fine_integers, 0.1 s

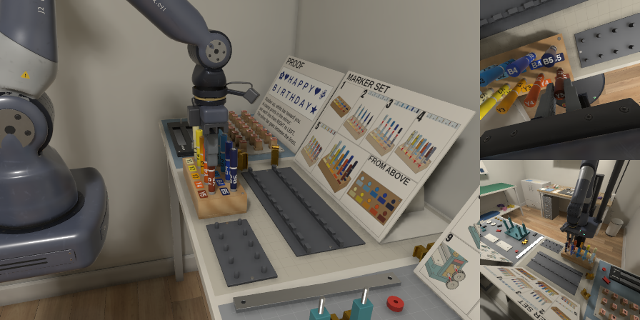R 397 37 133, 0 -1 -100, -1 -100 1, 16. Base. Camera 247 -653 441, 27 87 -41, 96 -29 2
39725,3710,13287,31316,-112,-38,1636,0,0,0

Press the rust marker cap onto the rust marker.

39682,3702,13249,31379,-117,-76,3136,0,-13,0
